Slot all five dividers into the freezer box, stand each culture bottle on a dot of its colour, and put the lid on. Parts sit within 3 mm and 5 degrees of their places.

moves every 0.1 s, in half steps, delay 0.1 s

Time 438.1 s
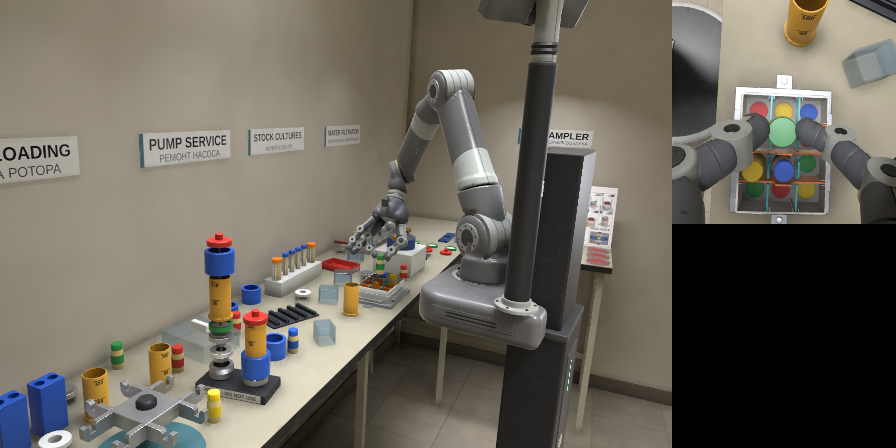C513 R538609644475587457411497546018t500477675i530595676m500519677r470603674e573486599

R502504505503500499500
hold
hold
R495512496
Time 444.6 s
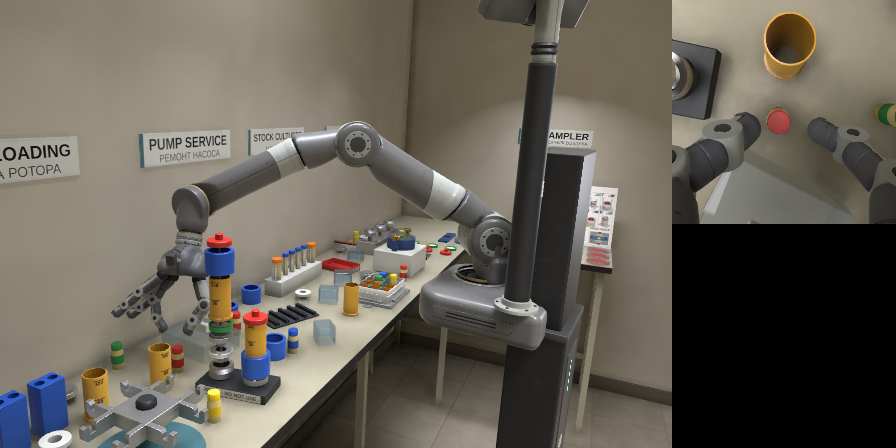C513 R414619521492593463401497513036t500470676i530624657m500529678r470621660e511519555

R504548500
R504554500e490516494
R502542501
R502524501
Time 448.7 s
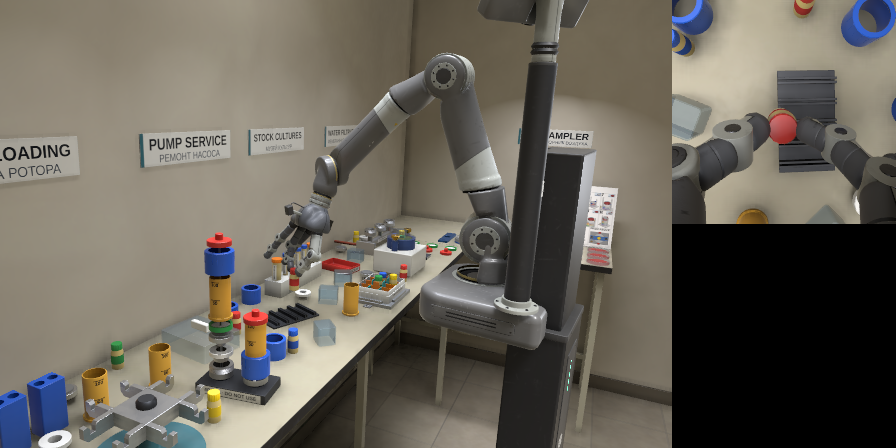C513 R477605593467592481442496581019t500477676i530602674m500519678r470594676e565479568

R585506588501534498500
R587506586501534498500
R587506588501534498500
R585508588500534500500
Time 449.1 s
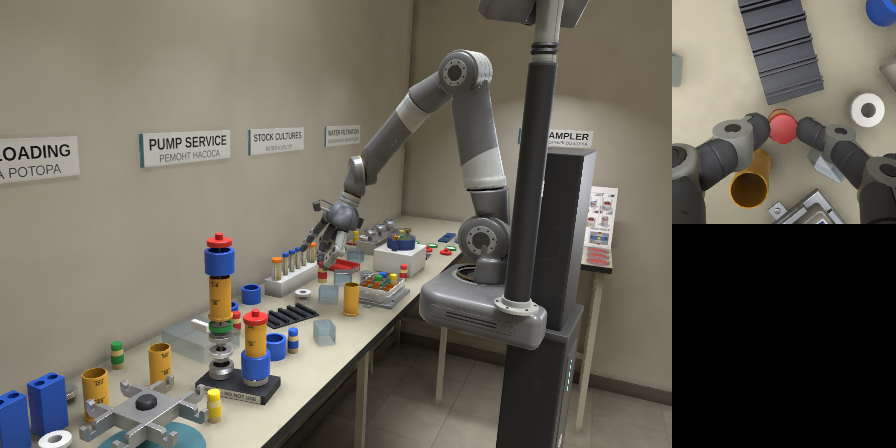C513 R496606613463593490465496594019t500477676i530602674m500519678r470594676e575477569

R585508588500532500500
R585510588501528498500
R583512587501524498500
R578516583501518498500
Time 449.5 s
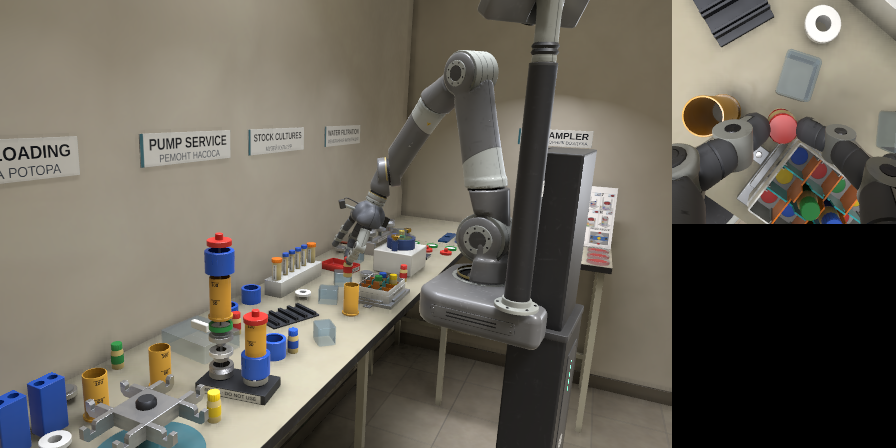C513 R515608633462592498488497599019t500477676i530602674m500519678r470594676e578477572

R572518576501510498500
R555520555501506498500
R533518535
R515512515e486506512
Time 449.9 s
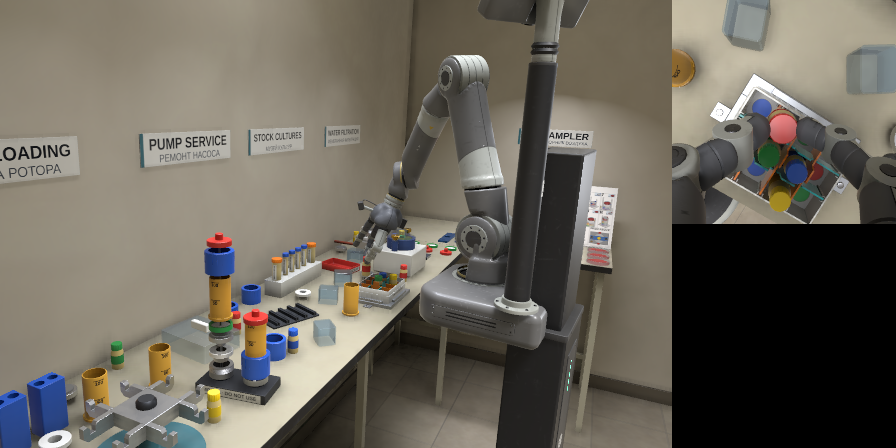C513 R529612648462593501495497600019t500477676i530602674m500519678r470594676e576478579

hold
hold
hold
hold
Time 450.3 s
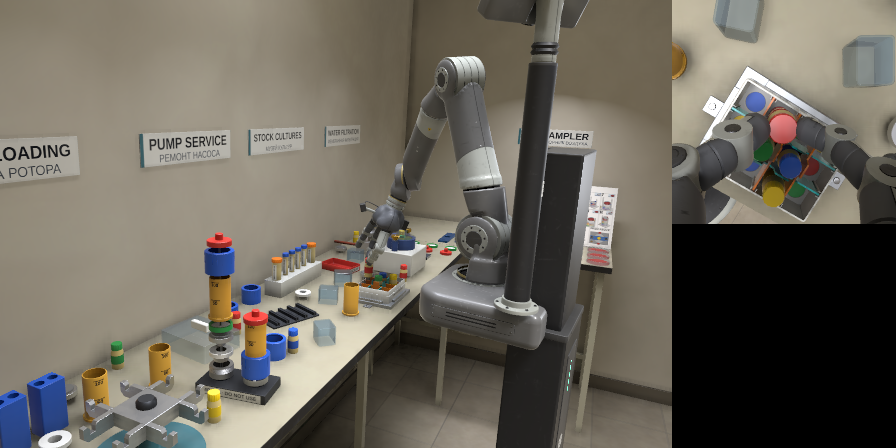C513 R530613649462593502495496600019t500477676i530602674m500519678r470594676e574479581

hold
hold
R498500499
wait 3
R501520498
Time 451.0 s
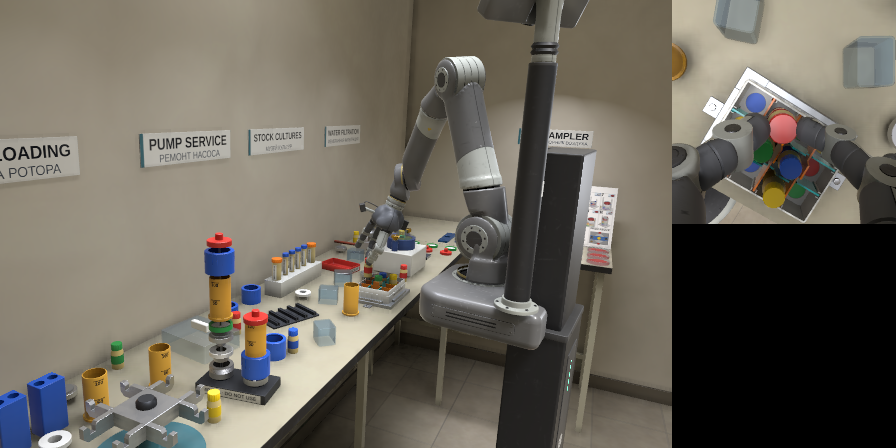C513 R530613649463593502495496600019t500477676i530602674m500519678r470594676e574479581

R501540498
R502550501
R502546501
R500536500
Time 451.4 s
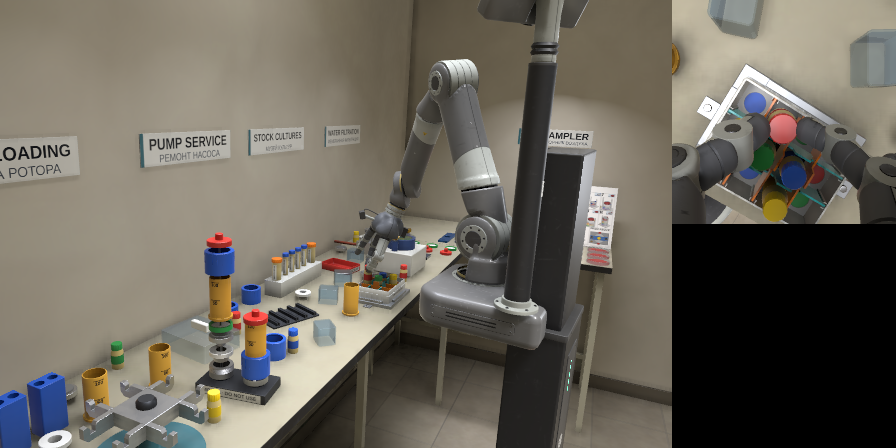C513 R530621649463593501495497600019t500477676i530602674m500519678r470594676e570481585

R500524500t500507497i500499500m500489496
R500512500t500502499m500496499
Rt500499500i500501500m500501500
R501500498t500498500i500501500m500502500
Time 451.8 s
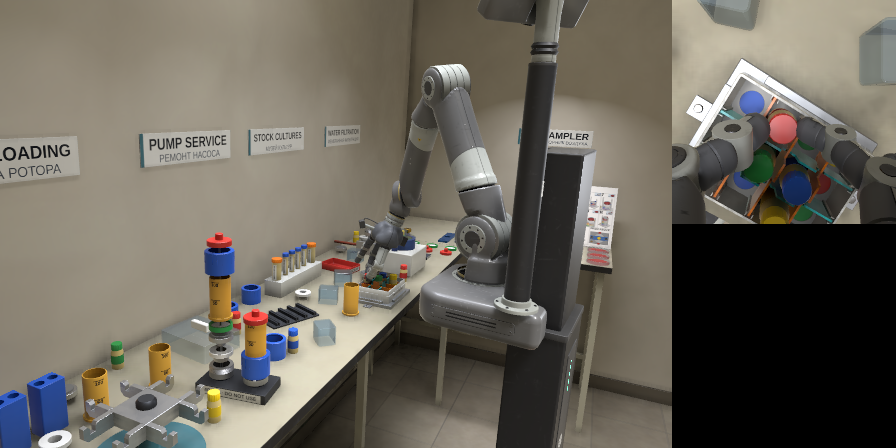C513 R530626649463593502495496600019t500477675i530600674m500519678r470594676e568483590

Rt500497500m500503500
Rt500496500m500503500
Rm500503500
Rt500499500i500510494m500503500r500513494
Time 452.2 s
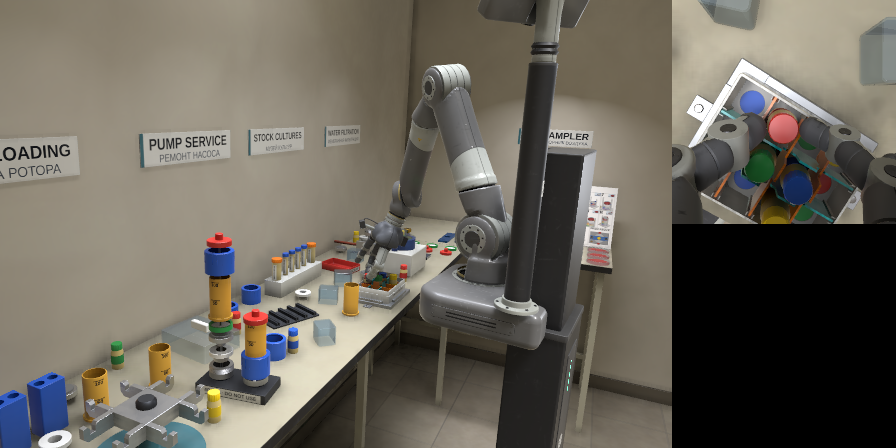C513 R530626649463593502495496600026t500473676i530601674m500523678r470594676e568483590

Ri500512492r500520489
Ri500511493r500520488
Rt500499500i500512490r500515490
Ri500513490r500512490
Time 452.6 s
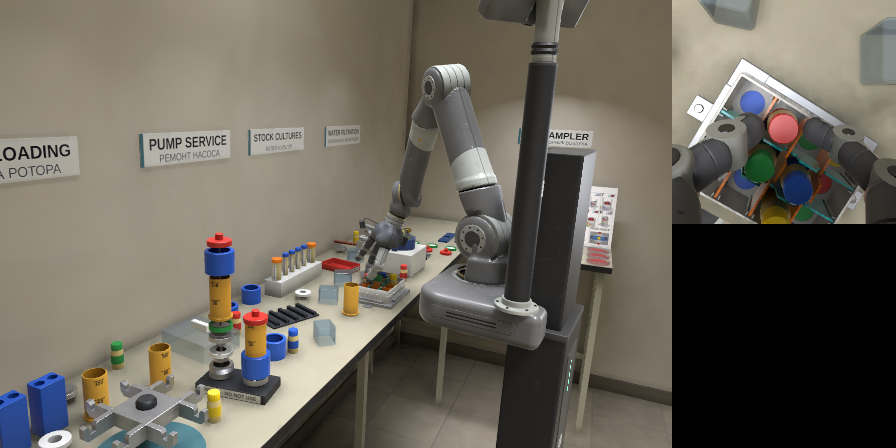C513 R530626649463593502495496600029t500473676i530611668m500525678r470613666e568483590

Rr500509493
R500496500
R500478500i500505496r500505496
R500458504t500497500i500505496m500503500
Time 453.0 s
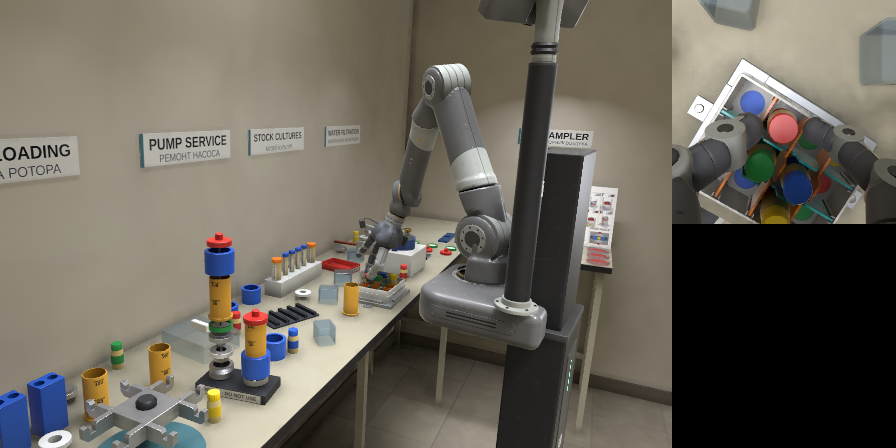C513 R530626649463593502495496600030t500472676i530621661m500525678r470622660e568483589

R512444524500504500500i500503497
R523440549500510500500t500498500i500502498
R535440573501520498500i500502498
R542444591500534496500
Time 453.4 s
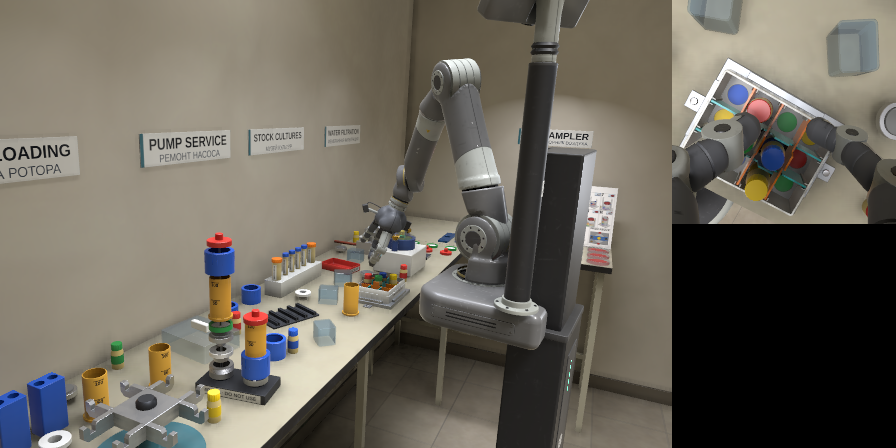C513 R533613657463593504501496600035t500469676i530622659m500528678r470625657e573480584

R545448599498548495500
R546452602498556495500
R546454602500560496500
R546458604500562494500i500503497
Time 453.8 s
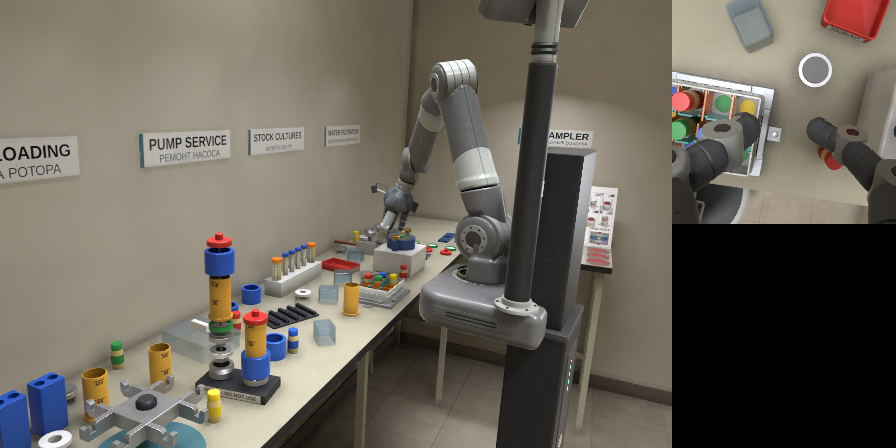C513 R544601679470594516538497592035t500469676i530623659m500528678r470625657e572481586

R547462606498562495500
R546466608498562495500e444536546
R550472610498562495500
R548478609497562497500
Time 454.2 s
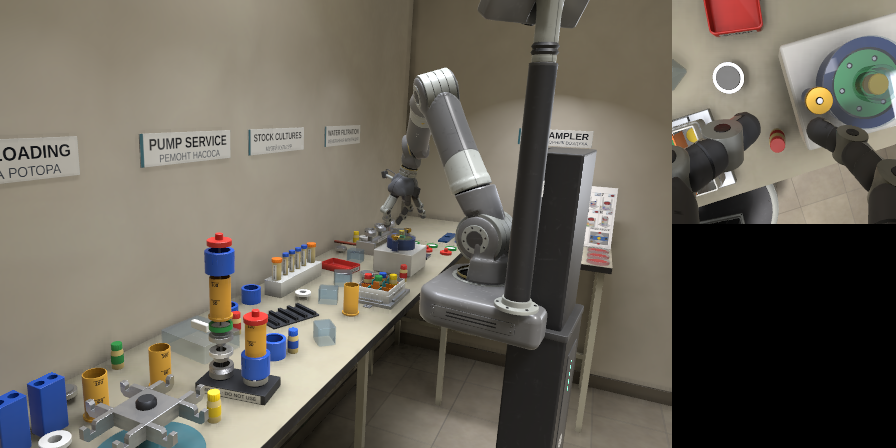C513 R554593703484596524577497564035t500469676i530622659m500528678r470625657e562487594

R549492611497562497500
R549504611497562497500
R548518609496560498500
R546532604496558498500
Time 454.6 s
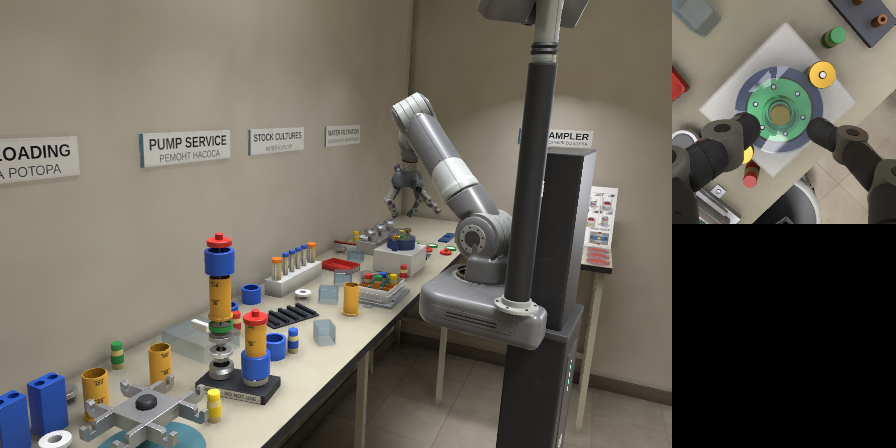C513 R565592728499597525598496521036t500469676i530622659m500528678r470625657e552503612

R544546597498554499500
R537558587499548502500
R533570572499538502500
R527582559500528500500
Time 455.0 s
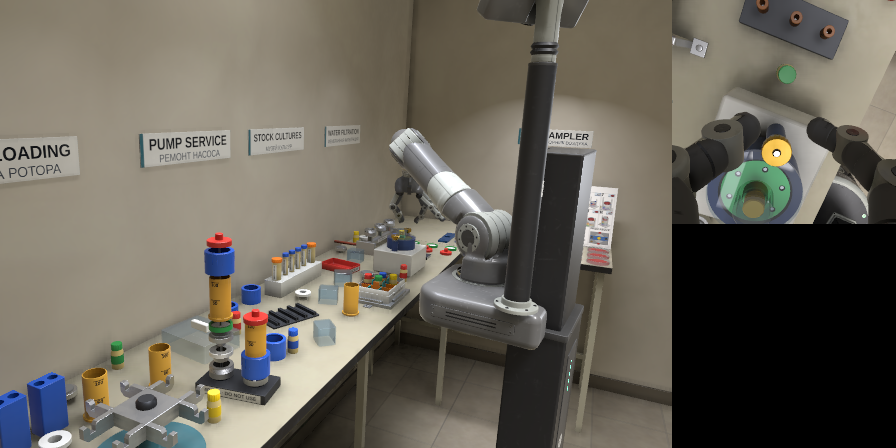C513 R574603748508598519598496481036t500469676i530622659m500528678r470625657e555527635

R518578540502516501500
R507560520502506501500
R502532505
R500512500502500501500
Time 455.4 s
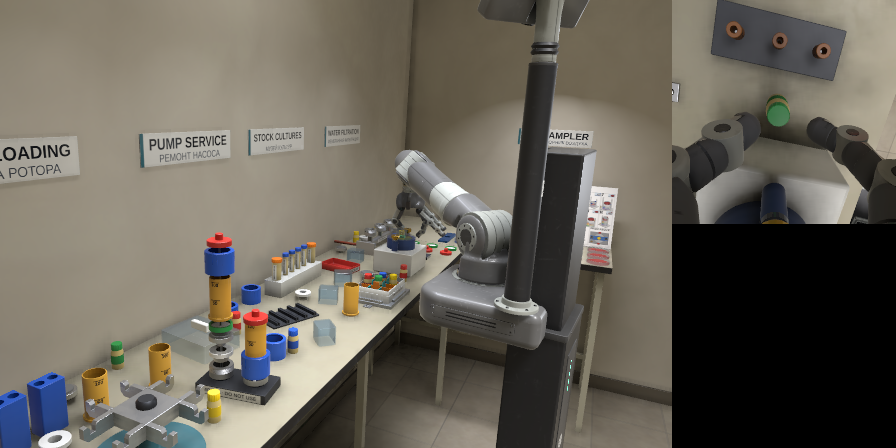C513 R578618755511598517595495471036t500469676i530622659m500528678r470625657e561544645

hold
R500498500502500501500
hold
hold
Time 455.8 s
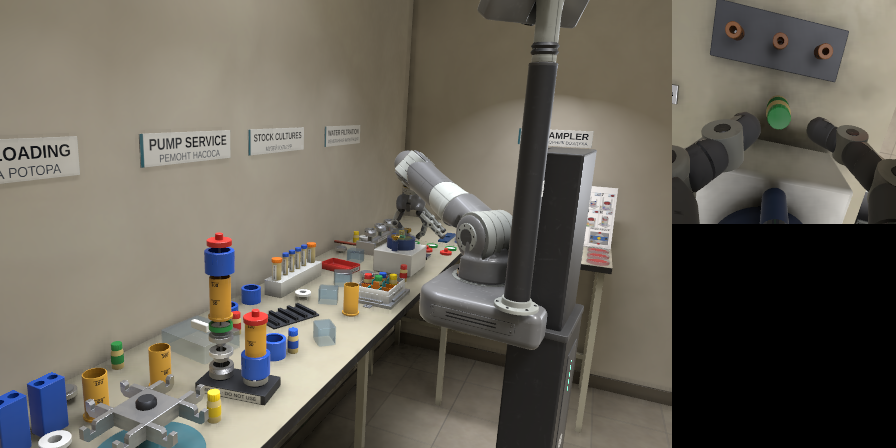C513 R577619755510598519595496471036t500469676i530622659m500528678r470625657e561544645

R498514499
R495538496
R495550496
R497548497
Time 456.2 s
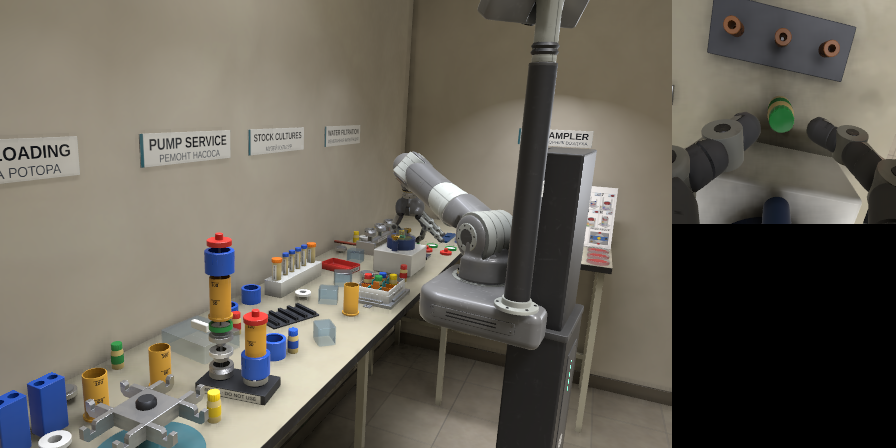C513 R577624755510598519595496471036t500469676i530622659m500528678r470625657e560545645

R499532497
R498514499
hold
R500498500t500501500i500503498m500498500
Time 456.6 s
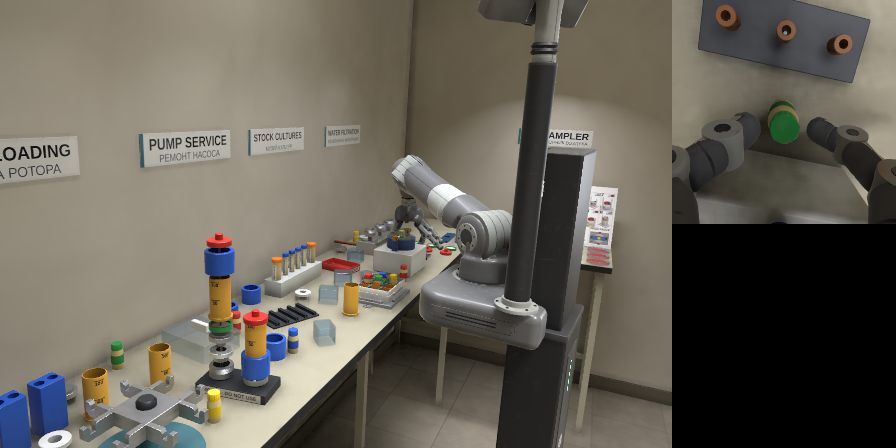C513 R577630755510598519596496471036t500469676i530622659m500528678r470625657e559547645

Rt500509500m500494500
Rt500510500
Rt500505500m500494500
Rt500505500m500494500
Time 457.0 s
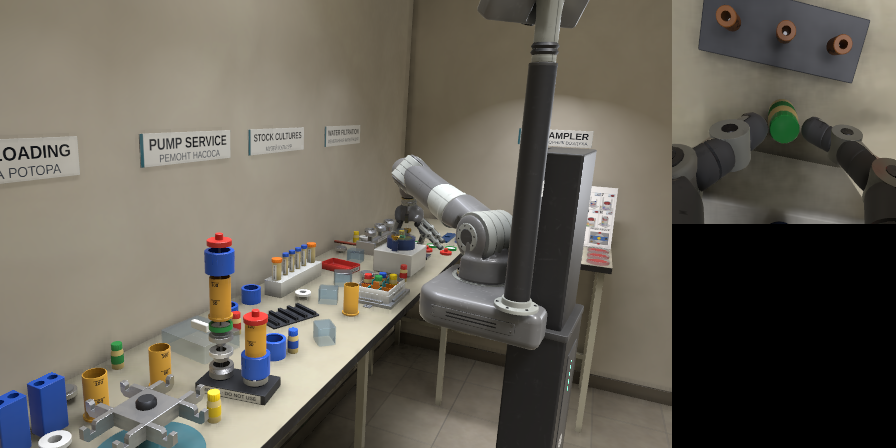C513 R577630755510598519596496471024t500476676i530624657m500523678r470625657e559547645

Rt500502499i500499501m500494498r500499501
Rt500506498i500494505m500490496r500496504
Rt500509496i500493506m500486494r500493506
Ri500492506r500491507
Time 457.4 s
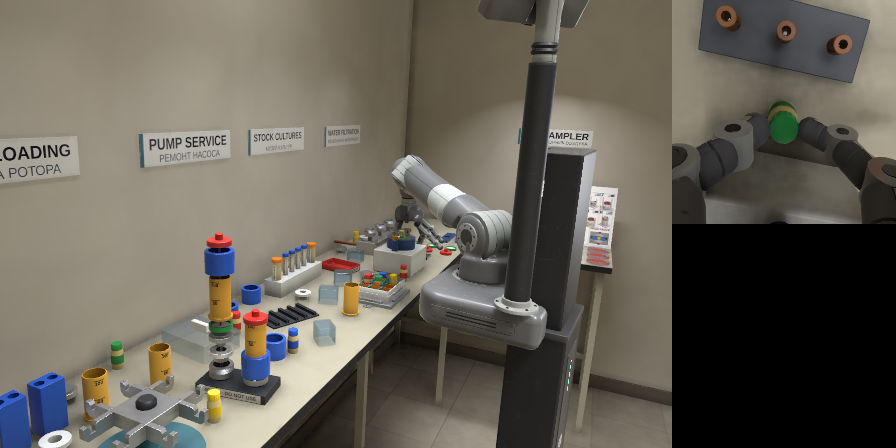C513 R577630755510598519596496471020t500477676i530622659m500520678r470623659e559547645

Rt500510496i500492506m500486495r500490508
Rt500509497i500492506r500493505
Ri500492505r500497502
Ri500492505r500498501
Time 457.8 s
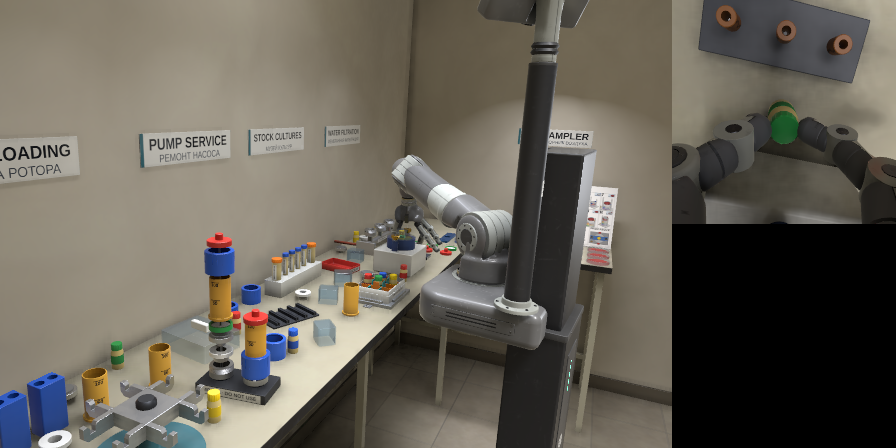C513 R577630755510598519596496471019t500478675i530612666m500520678r470610669e559547645

Ri500492505r500497502
R500486500i500492505r500496503
R500464500i500492505r500495503
R498434499i500492504r500498501
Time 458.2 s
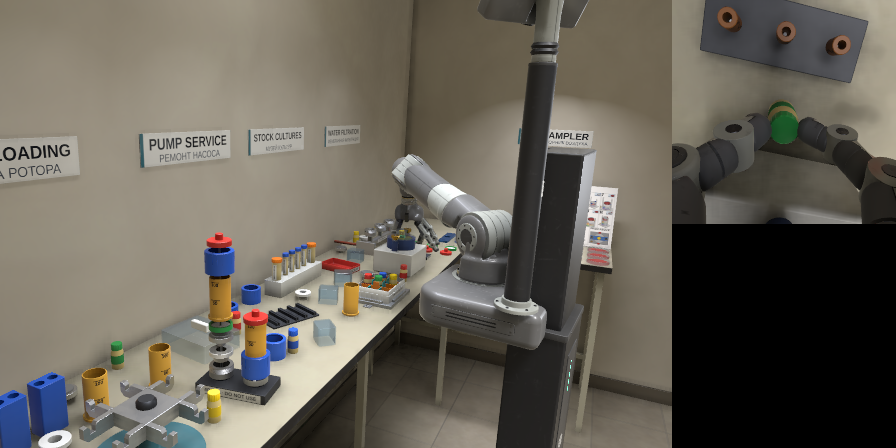C513 R577628755510598519596496471019t500478675i530603672m500520678r470607671e559547645

R497408497r500501499
R490392494500498500500r500499500
R479386489500496500500i500497501r500497501
R465390481498492499500
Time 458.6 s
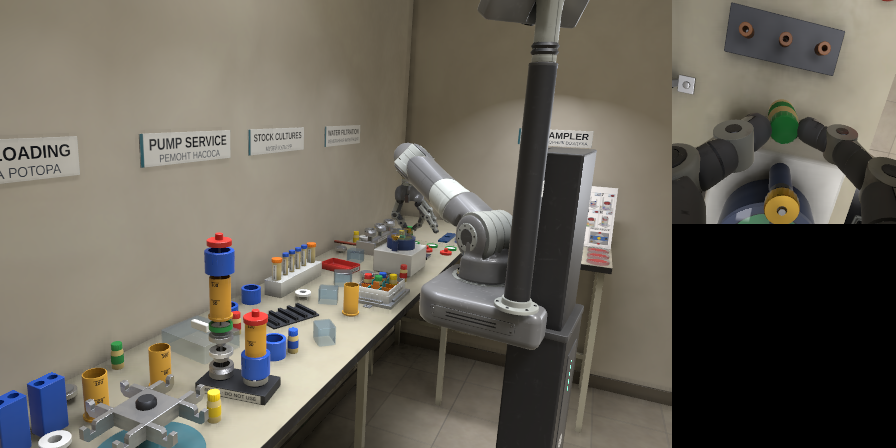C513 R575607754510598519596496472019t500478675i530596676m500520678r470604672e560539643

R451400471498486499500r500495502e481458473
R435416458500484500500r500495503
R421434445500482500500r500494503
R419458429498482499500
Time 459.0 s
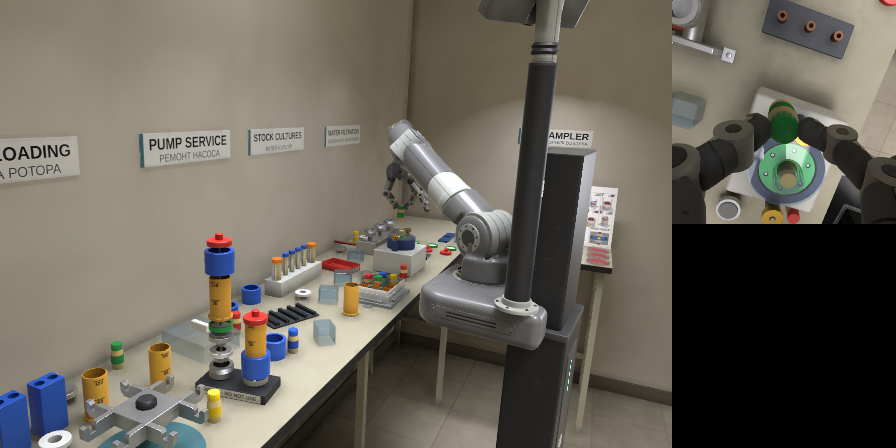C513 R563586746508598521598496482019t500478675i530594676m500520678r470599675e555528635

R427480415498482499500
R442498404498482499500
R461512397498482499500
R474526396498482499500
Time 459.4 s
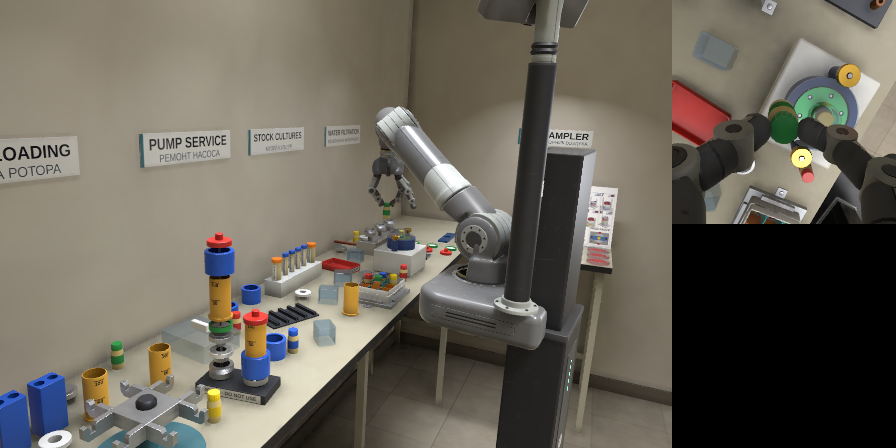C513 R548583727505598522600496496019t500478675i530594676m500520678r470596676e543512616

R478534391498482499500e483446406
R481538390498482499500e492450410
R481542390498482499500e505454415
R480544392498482499500e511458422
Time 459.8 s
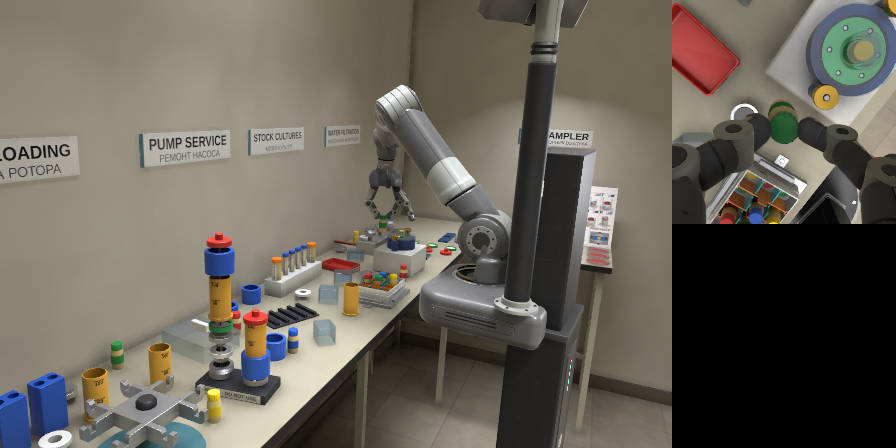C513 R544590702501597522599496511019t500478675i530594676m500520678r470596676e540499594

R478546393498482499500
R476548392498482499500
R475548394498482499500
R473546398498486499500
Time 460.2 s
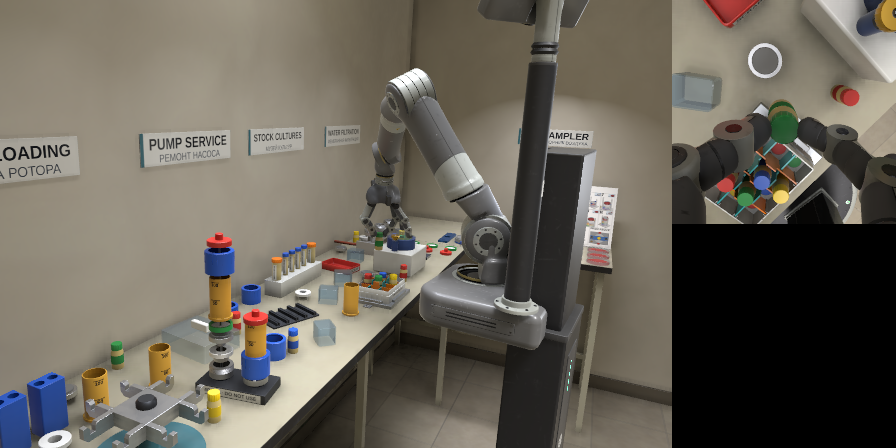C513 R539601678498597522597496525019t500478675i530594676m500520678r470596676e544490577

R475546405498492499500
R479542422498494499500
R485534448
R492522473
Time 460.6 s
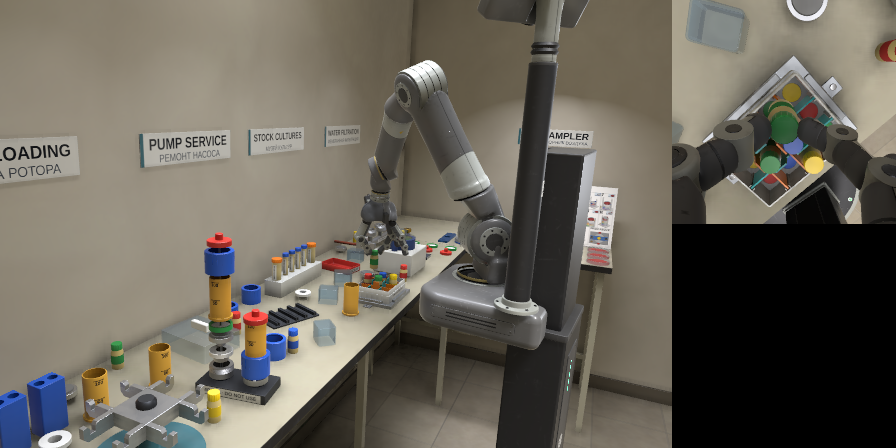C513 R534611659497598522595496531019t500478675i530594676m500520678r470596676e548486566

R496510488
hold
R500500500
hold
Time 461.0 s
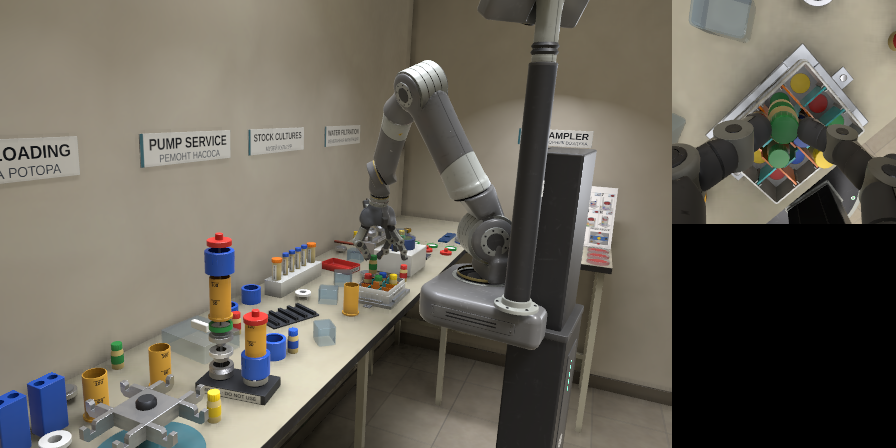C513 R533613657497598521595496531019t500478675i530594676m500520678r470596676e548486564

R500510500
R500528500
R500542500
R500548500
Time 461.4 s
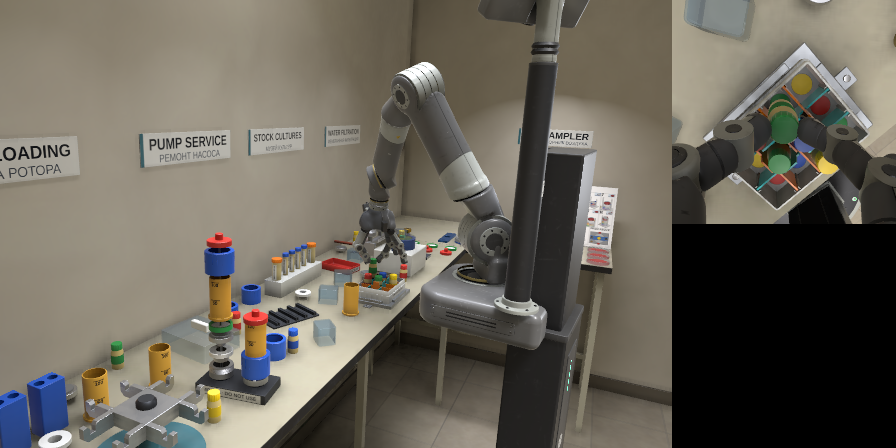C513 R533617657497598521595496531019t500478675i530594676m500520678r470596676e546487566

R500544500
R500532500
R501518498t500505499m500492498
R501508498t500501500m500499500
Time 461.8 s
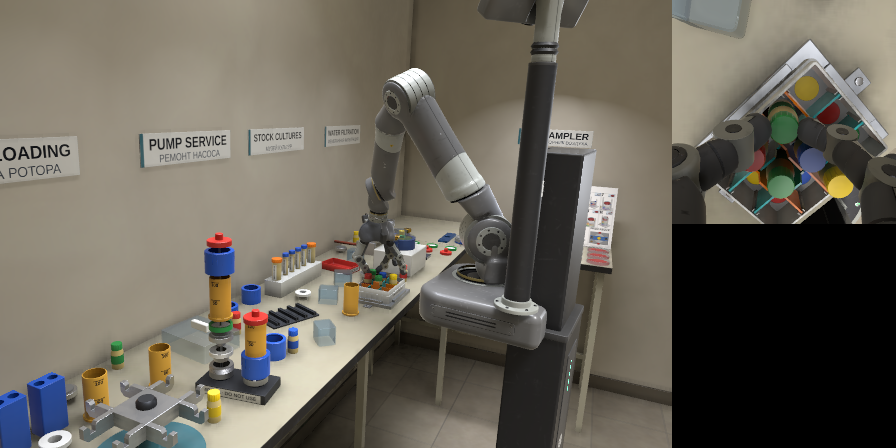C513 R533626657497598521595496531019t500478675i530594676m500520678r470596676e542490571

Rt500499500m500501500
R500500500t500497500m500503500
Rt500496500m500503500
hold
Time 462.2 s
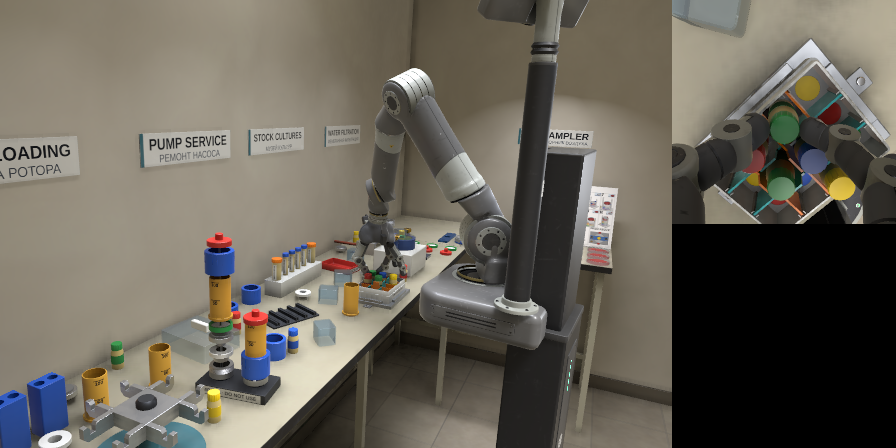C513 R533626656497598521595496531023t500476676i530594676m500523678r470596676e542490571

Ri500507497r500507497
Ri500516491m500501500r500517491
Rt500499500i500517491m500501500r500518489
Rt500499500i500516490r500514491
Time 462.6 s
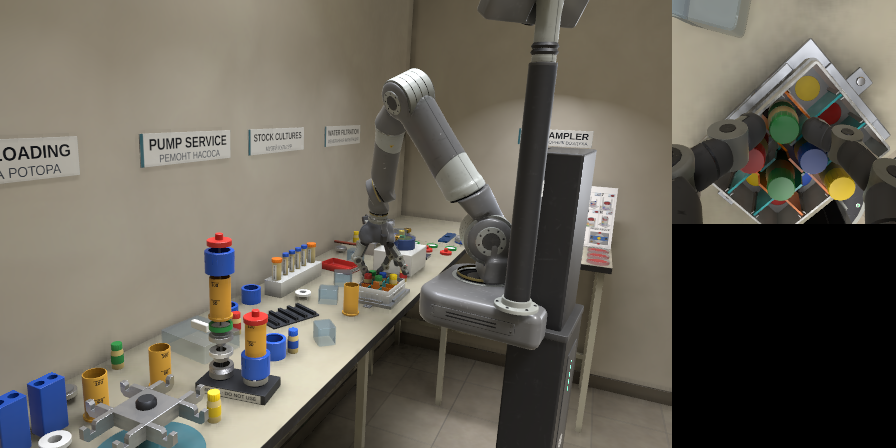C513 R533626656497598521595496531028t500474676i530604672m500524678r470606671e542490571

Ri500514490m500501500r500509493
Rt500499500i500512490r500511491
Ri500509493r500506495
R500492500r500509492
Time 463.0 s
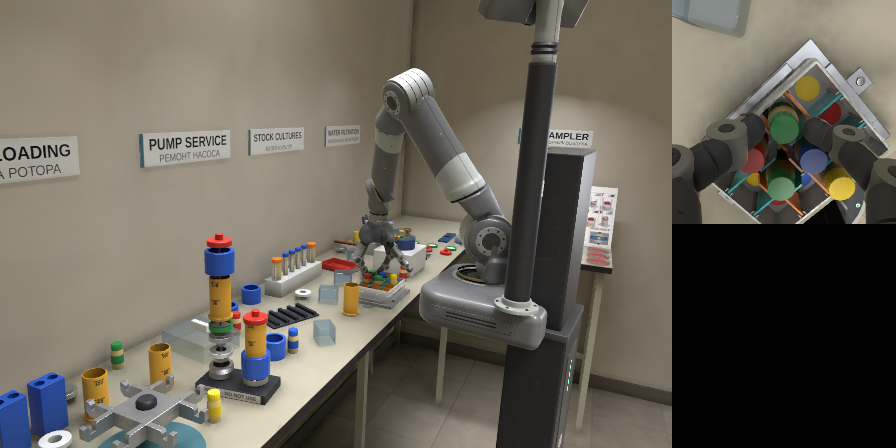C513 R533626656497598521595496531029t500473676i530621660m500525678r470618663e542490571

R500474500i500503498r500505496
R493462495r500504496
R480462485
R461464473t500497500m500503500
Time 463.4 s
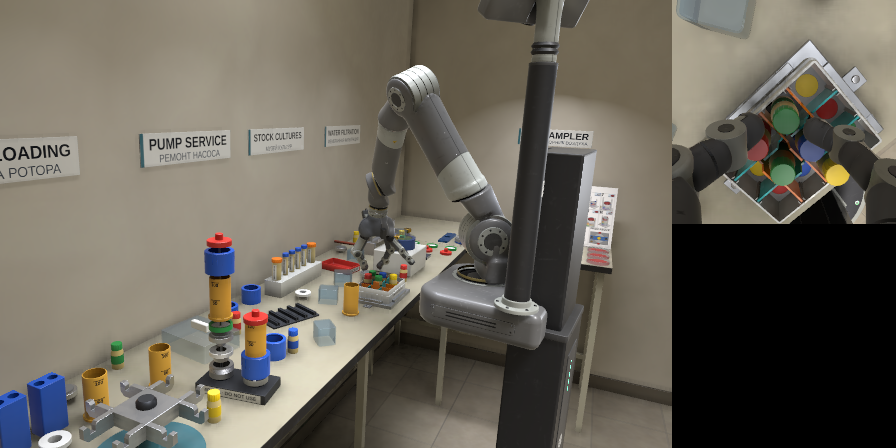C513 R532620656497598521595496531030t500472676i530625657m500525678r470623658e544488568

R438464457r500501499
R420462443
R410462436
R408464435498500499500
